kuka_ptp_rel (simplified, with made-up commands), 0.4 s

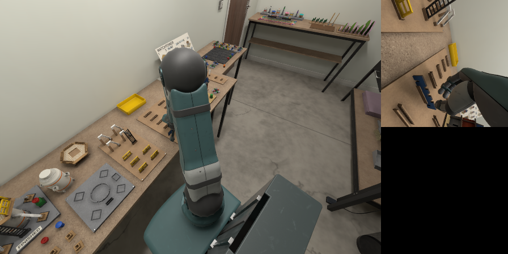R joints 27 24 136 -30 -50, 484 -232 65, 11 -58 -81, 98 19 0, 14, tips 15 32 124, 24 61 125, 6 62 125. Torso joints 643. Base. Head -45 50. Camera -5 118 732, 45 -45 -77, -71 -71 0

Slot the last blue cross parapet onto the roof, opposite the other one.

PTP_REL {A1 -0.02, A2 0.86, A3 -0.14, A4 -0.72, A5 0.01}
